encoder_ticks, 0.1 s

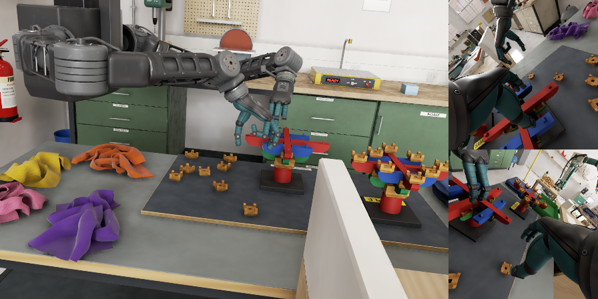R joints 92 41 -93 101 -118 65 -125, 606 -110 212, -1 0 -100, 98 21 -1, 70, tips 15 4 124, 24 89 125, 7 89 125, -10 40 66. L joints 67 26 -49 69 89 -85 -53, 625 110 211, 1 -2 -100, -5 100 -2, 75, tips 15 -2 125, 24 -91 126, 6 -93 125, -10 -40 66. Torso joints 336. Base. Camera 783 -1106 549, -24 91 -34, 96 28 7
3097,2510,989,3196,707,2784,627,70,15,4,124,24,89,125,7,89,125,-10,40,66,2810,2342,1485,2832,3064,1079,1444,75,15,-2,125,24,-91,126,6,-93,125,-10,-40,66,336,0,0,2048

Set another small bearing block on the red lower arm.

3064,2520,975,3190,679,2737,616,70,15,4,124,24,89,125,7,89,125,-10,40,66,2761,2421,1512,3003,3087,1062,1509,75,15,-8,125,24,-90,126,6,-90,125,-10,-40,65,336,0,0,2048
